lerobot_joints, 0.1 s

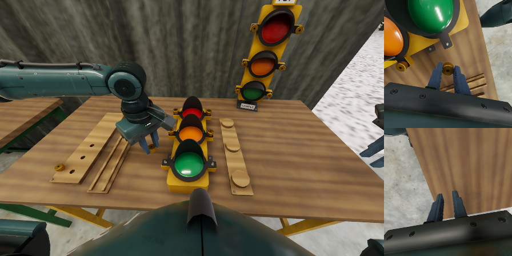R joints 113 95 -96 116 -84 106 -67, 320 -448 1023, 0 0 -100, 100 0 0, 20. L joints 106 45 -98 125 101 -87 131, 353 143 989, 0 0 -100, -79 61 0, 24. Torso joints 376. Base. Head 3 44. Camera 111 4 1307, 72 4 -69, 5 -100 0
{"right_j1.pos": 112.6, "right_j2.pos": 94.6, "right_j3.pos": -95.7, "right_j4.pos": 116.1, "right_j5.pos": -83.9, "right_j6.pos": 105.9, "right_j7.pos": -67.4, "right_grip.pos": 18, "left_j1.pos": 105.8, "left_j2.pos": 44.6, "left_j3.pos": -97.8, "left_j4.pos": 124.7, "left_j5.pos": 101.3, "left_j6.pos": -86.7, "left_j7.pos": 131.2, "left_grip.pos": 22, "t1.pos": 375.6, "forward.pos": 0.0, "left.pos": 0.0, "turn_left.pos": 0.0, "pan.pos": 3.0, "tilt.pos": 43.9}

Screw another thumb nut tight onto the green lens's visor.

{"right_j1.pos": 112.7, "right_j2.pos": 94.6, "right_j3.pos": -95.6, "right_j4.pos": 116.1, "right_j5.pos": -83.8, "right_j6.pos": 106.0, "right_j7.pos": -67.3, "right_grip.pos": 18, "left_j1.pos": 105.2, "left_j2.pos": 39.9, "left_j3.pos": -97.6, "left_j4.pos": 125.1, "left_j5.pos": 101.0, "left_j6.pos": -84.8, "left_j7.pos": 144.2, "left_grip.pos": 0, "t1.pos": 375.6, "forward.pos": 0.0, "left.pos": 0.0, "turn_left.pos": 0.0, "pan.pos": 3.0, "tilt.pos": 43.9}
